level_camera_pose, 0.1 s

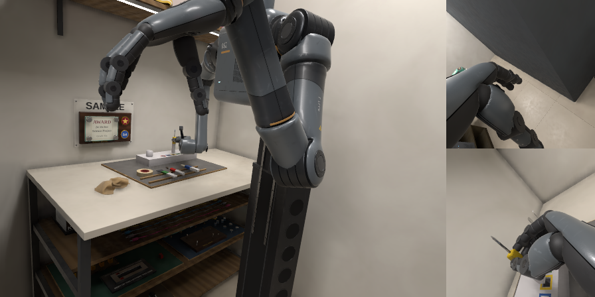R -235 265 1414, -78 14 61, 61 -1 79, 9, tips 17 34 123, 25 60 125, 6 59 124, -14 42 56. L -82 18 346, -1 100 0, 89 1 45, 96, tips 17 13 122, 29 -106 123, 6 -107 125, -18 -107 121. Base. Camera 402, 2 20 98, 99 -11 0
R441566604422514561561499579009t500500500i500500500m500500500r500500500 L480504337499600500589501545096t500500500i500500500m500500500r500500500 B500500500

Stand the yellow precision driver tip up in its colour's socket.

R441568603422515561561498579000t501512497i500494498m500494497 L480504336
